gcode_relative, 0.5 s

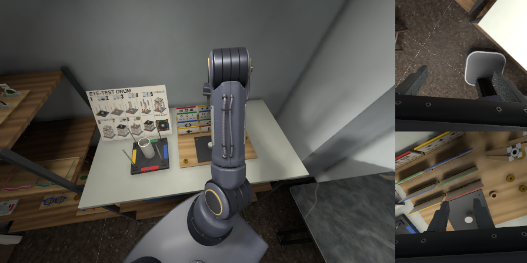R 427 -527 1050, 0 0 -100, -78 -62 0, 40. L 423 331 1174, 0 0 -100, 0 -100 0, 110. Base. Head -42 52. Camera 28 -51 1601, 46 -41 -79, -67 -74 0

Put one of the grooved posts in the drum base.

T1 G91 G1 X-24.0 Y-101.5 Z-13.2 A0.0 B0.3 C14.6 S39.9
T2 G91 G1 X0.0 Y-0.8 Z0.2
